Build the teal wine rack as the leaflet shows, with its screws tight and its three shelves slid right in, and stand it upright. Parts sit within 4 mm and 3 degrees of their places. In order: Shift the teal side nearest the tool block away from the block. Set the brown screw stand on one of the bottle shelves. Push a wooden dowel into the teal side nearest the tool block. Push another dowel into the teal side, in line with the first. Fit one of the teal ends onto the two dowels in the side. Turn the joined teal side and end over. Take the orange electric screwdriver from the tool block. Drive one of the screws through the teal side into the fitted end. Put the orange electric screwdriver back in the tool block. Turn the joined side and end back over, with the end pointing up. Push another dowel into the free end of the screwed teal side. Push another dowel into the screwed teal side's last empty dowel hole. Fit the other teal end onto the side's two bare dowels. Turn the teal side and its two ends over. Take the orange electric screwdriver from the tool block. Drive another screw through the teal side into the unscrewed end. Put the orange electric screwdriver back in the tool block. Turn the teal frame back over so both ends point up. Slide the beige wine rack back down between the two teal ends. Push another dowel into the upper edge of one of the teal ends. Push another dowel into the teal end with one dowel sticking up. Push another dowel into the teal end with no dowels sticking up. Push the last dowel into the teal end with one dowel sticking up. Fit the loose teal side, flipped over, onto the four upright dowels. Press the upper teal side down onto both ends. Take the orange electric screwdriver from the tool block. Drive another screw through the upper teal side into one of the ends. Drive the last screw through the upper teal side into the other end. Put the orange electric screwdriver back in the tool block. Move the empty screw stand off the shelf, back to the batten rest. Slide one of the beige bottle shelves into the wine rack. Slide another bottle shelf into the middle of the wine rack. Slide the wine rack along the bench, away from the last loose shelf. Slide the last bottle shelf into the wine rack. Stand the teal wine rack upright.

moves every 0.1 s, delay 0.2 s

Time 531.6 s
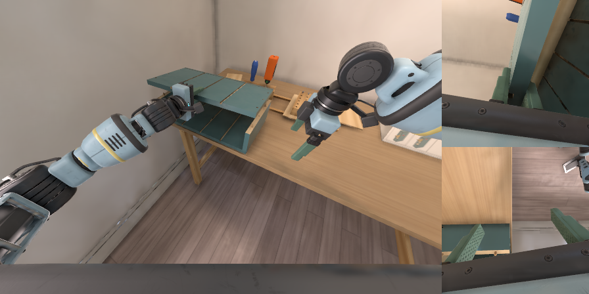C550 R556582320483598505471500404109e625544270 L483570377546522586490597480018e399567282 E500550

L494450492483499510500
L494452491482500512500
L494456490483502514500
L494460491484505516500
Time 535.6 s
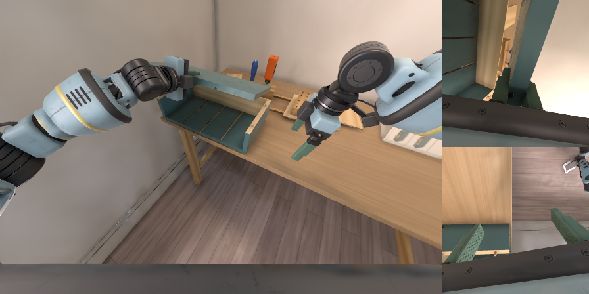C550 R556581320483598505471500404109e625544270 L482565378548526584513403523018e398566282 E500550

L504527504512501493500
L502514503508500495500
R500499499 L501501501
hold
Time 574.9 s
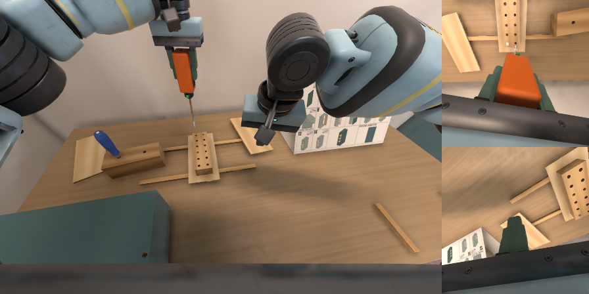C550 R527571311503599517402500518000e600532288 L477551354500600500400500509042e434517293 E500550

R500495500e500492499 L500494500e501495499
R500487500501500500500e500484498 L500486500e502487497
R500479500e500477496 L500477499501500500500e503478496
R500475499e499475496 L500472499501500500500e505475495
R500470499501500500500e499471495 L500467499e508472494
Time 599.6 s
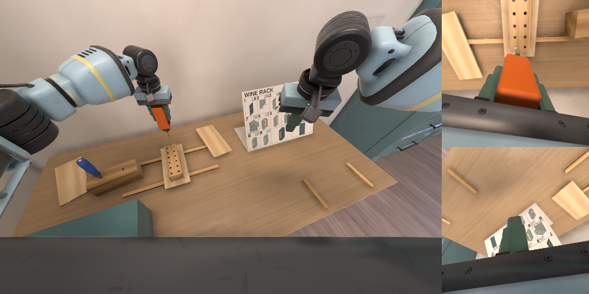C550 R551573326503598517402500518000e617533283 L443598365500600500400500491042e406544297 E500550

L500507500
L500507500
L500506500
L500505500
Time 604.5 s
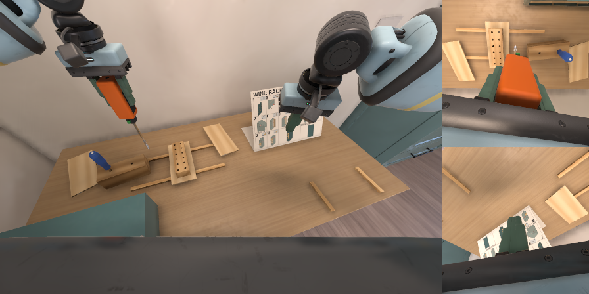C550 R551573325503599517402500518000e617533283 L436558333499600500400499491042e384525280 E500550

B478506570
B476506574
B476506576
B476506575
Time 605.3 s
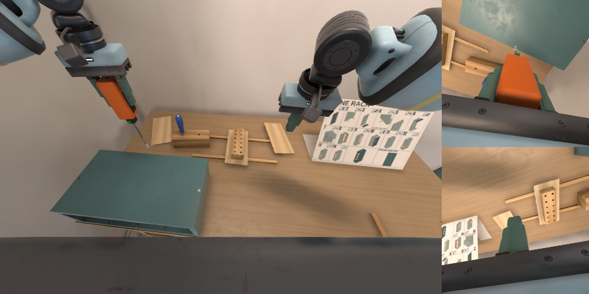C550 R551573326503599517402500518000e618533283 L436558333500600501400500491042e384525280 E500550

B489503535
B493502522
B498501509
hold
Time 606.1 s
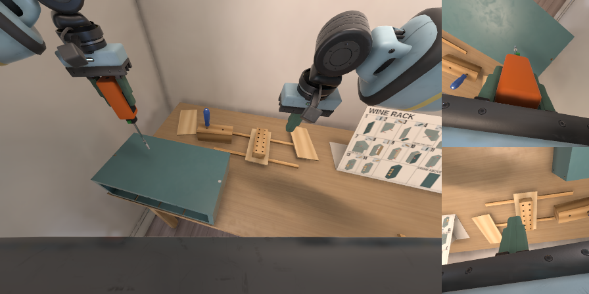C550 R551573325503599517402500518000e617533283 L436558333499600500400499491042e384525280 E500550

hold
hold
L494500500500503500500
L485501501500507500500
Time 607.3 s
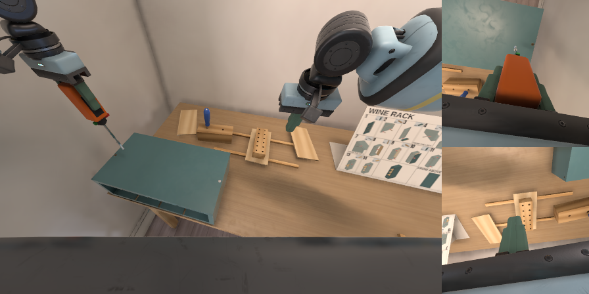C550 R551573326503598517402500518000e617533283 L406562335499600501409499541042e372530269 E500550

L474507502500513500500
L486506501500507500500
L496503500500503501500
hold
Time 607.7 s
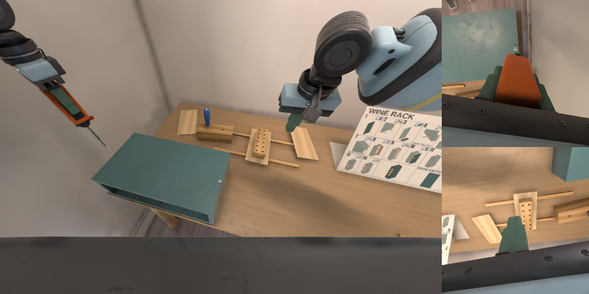C550 R551573326503598517402500518000e617533283 L394565336500600500418500558042e370532266 E500550

hold
L500499500
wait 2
L501503501
L502509502
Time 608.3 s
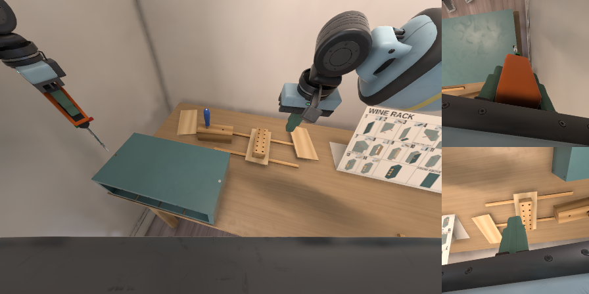C550 R551573326503598517402500518000e617533283 L393566336499600500419499558042e370533266 E500550

L502513503
L502515503
L501513502
L501511501
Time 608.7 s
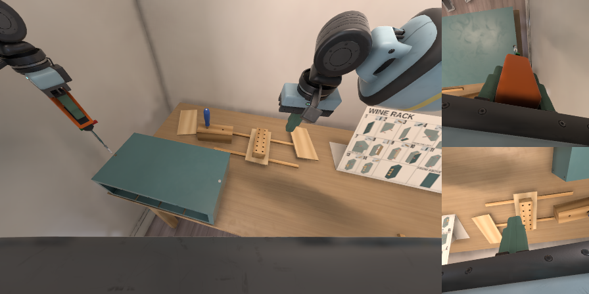C550 R551573326503598517402500518000e617533283 L394571338499600500419499558042e370535267 E500550

L500509500
L500508500
L500507500
L500505499
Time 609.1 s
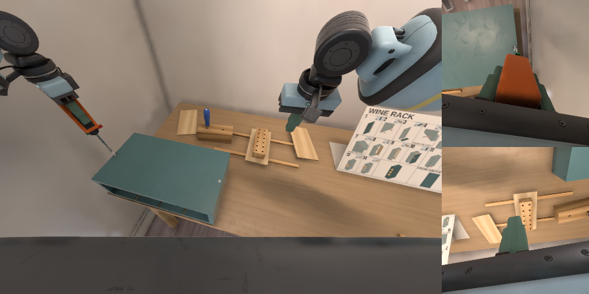C550 R551573326503598517402500518000e617533283 L394576338499600500419499558042e369536267 E500550

L500502499
hold
L500499500
hold
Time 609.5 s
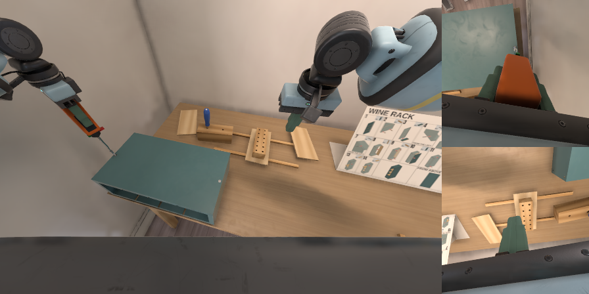C550 R551573326503598517402500518000e617533283 L394578338499600500419500558042e369537266 E500550

hold
L500502500
L500505500
L500506500
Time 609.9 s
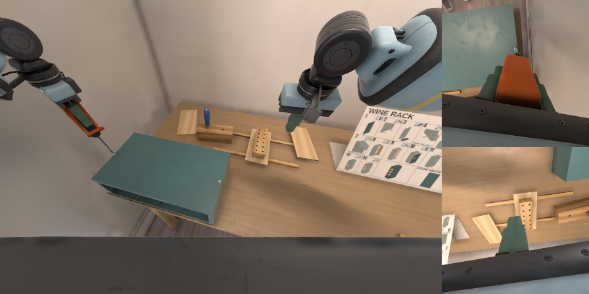C550 R551573326503598517402500518000e617533283 L394578338499600500419500558042e369537266 E500550

L500506500
L499507500
hold
hold
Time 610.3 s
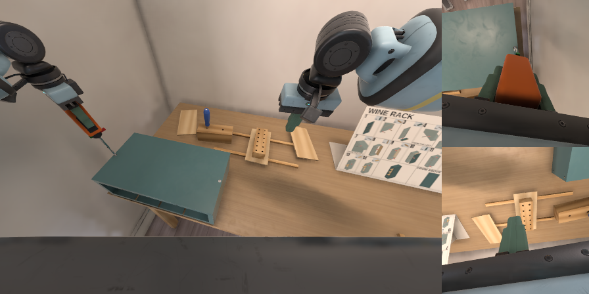C550 R551573326503598517402500518000e617533283 L394579338499600501419499558042e369538267 E500550

hold
hold
hold
L499507500
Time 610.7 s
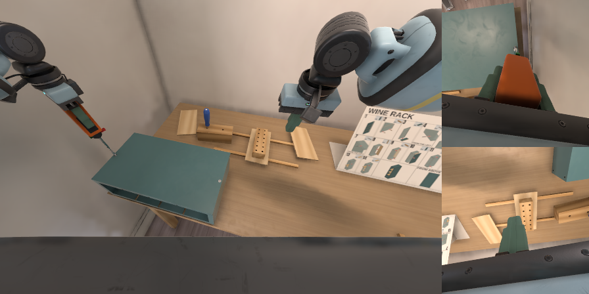C550 R551573326503598517402500518000e617533283 L394579338500600500418500558042e369538267 E500550

hold
hold
hold
L499506500
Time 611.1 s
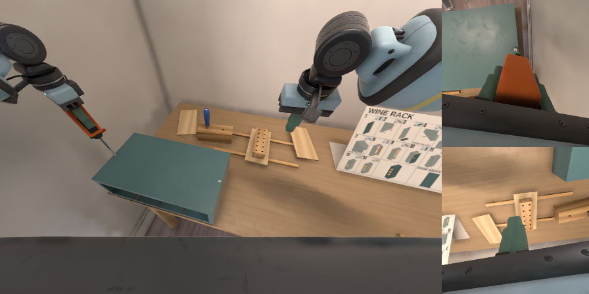C550 R551573326503598517402500518000e617533283 L394580338500600500418500557042e369538266 E500550

L499506500
L499506500
L498506501
L498507501
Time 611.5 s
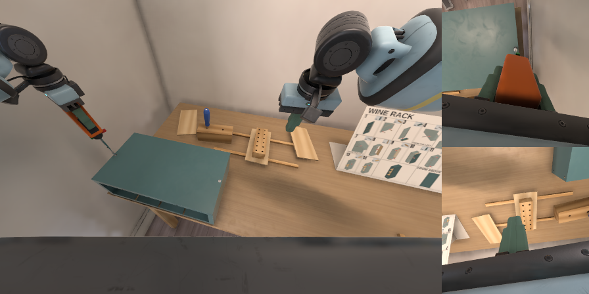C550 R551573326503598517402500518000e617533283 L394580338500600500418500557042e369538266 E500550

hold
hold
L499506500
L499507500
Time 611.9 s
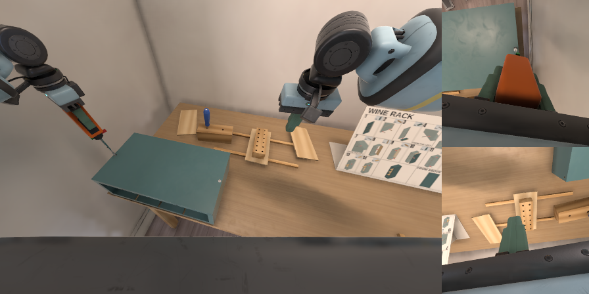C550 R551573326503598517402500518000e617533283 L394581338500600500418500557042e369539267 E500550

hold
hold
hold
L499507500
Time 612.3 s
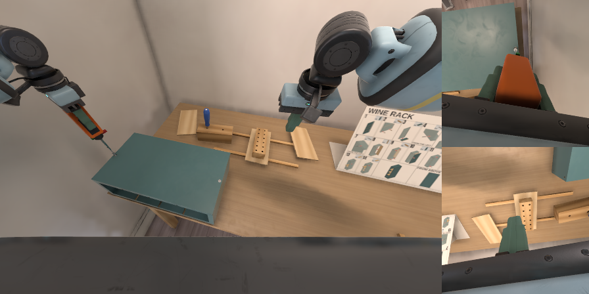C550 R551573326503598517402500518000e617533283 L394581338500600500418500557042e369539266 E500550

hold
hold
L498507501
hold
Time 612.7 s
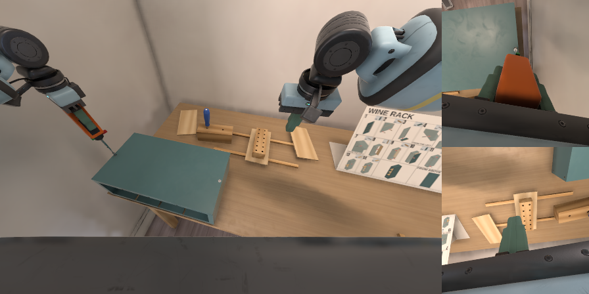C550 R551573326503598517402500518000e617533283 L394581338500600500418500557042e368539266 E500550

hold
L499507500
hold
hold
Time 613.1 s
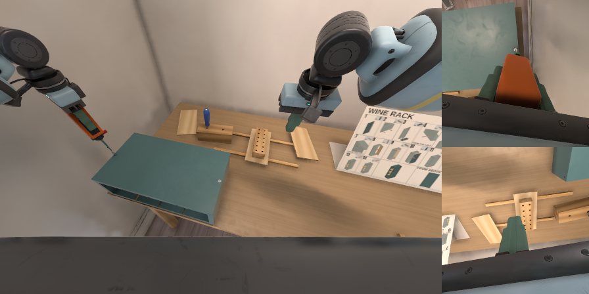C550 R551573326503598517402500518000e617533283 L394582338500600500418500557042e369539266 E500550

hold
L499507501
hold
hold
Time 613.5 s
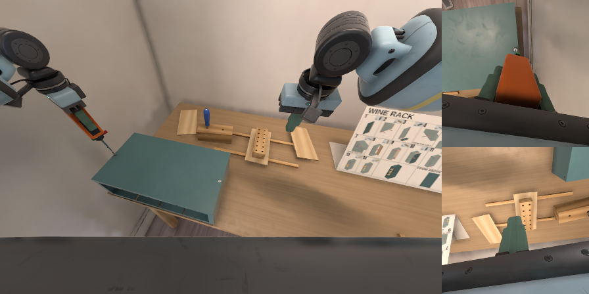C550 R551573326503598517402500518000e617533283 L394582338500600500418500557042e369539266 E500550

L498507500
hold
L499507500
hold
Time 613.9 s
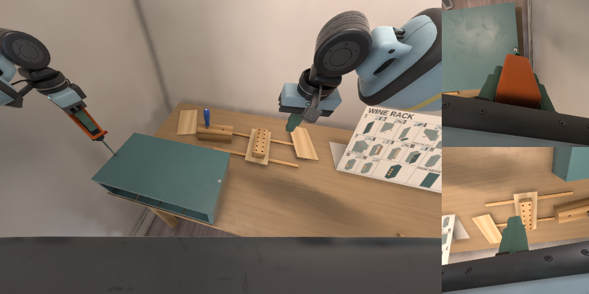C550 R551573326503598517402500518000e617533283 L394582338500600500417500557042e368539266 E500550

L499507501
hold
hold
L499507500
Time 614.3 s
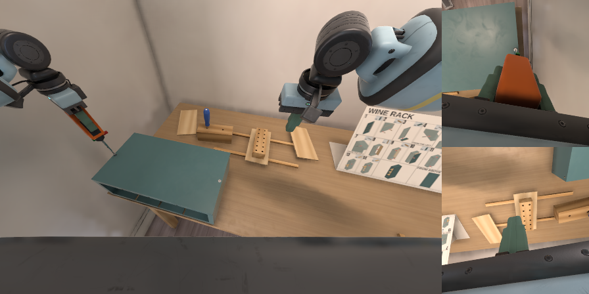C550 R551573326503598517402500518000e617533283 L394583338500600500417500556042e369539266 E500550

hold
L499507500
hold
L498507501
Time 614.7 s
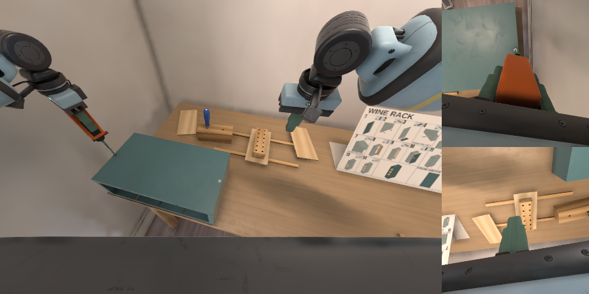C550 R551573326503598517402500518000e617533283 L394583338500600500417500556042e368539266 E500550

hold
L499507500
L499507500
hold
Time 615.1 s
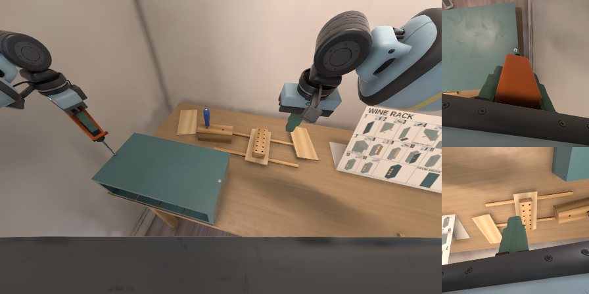C550 R551573326503598517402500518000e617533283 L394583338500600500417500556042e368539266 E500550

L498507500
L499508500
hold
hold
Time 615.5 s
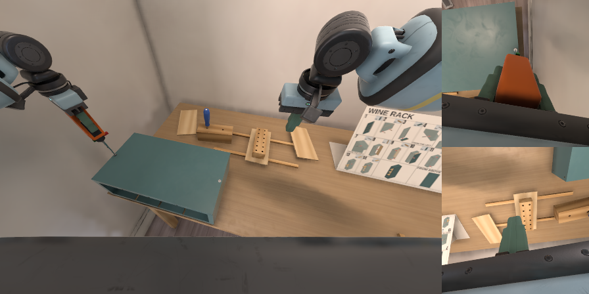C550 R551573326503598517402500518000e617533283 L394584338500600500417500556042e368540266 E500550

hold
hold
hold
hold
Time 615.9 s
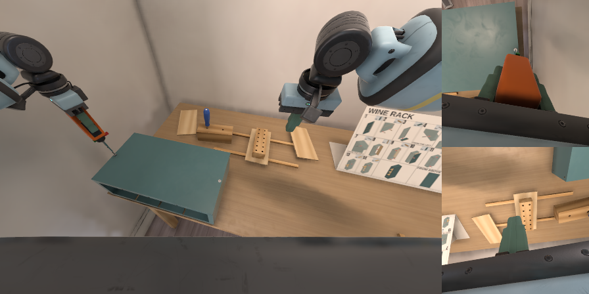C550 R551573326503598517402500518000e617533283 L394584338500600500417500556042e368540266 E500550

hold
hold
hold
hold
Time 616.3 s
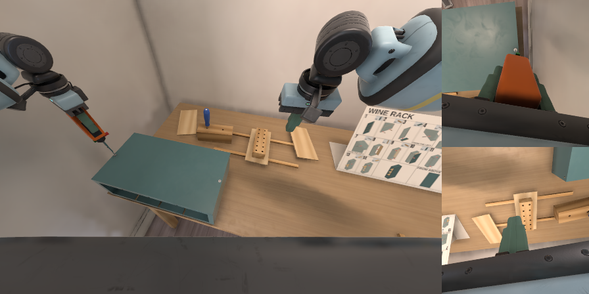C550 R551573326503598517402500518000e617533283 L394584338500600500417500556042e368540266 E500550

L499506501
L499507501
L499507500
hold
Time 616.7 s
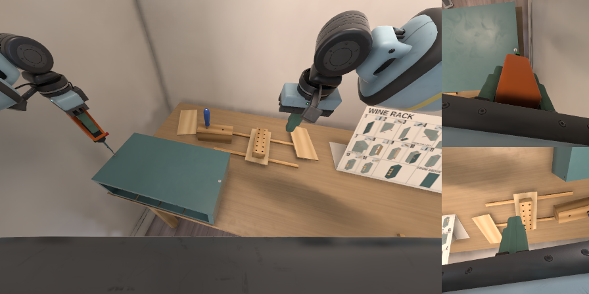C550 R551573326503598517402500518000e617533283 L394584338500600500417500556042e368540266 E500550

L498507500
hold
L499508501
hold
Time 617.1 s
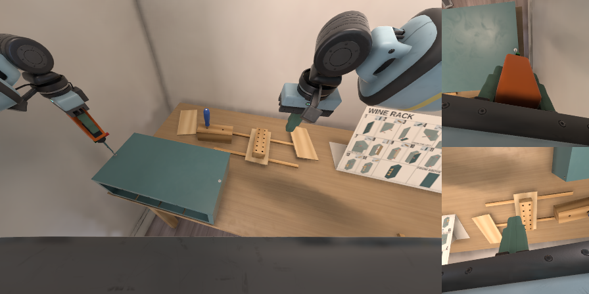C550 R551573326503598517402500518000e617533283 L394585338500600500417500556042e368540266 E500550

L499507500
hold
L498507500
hold
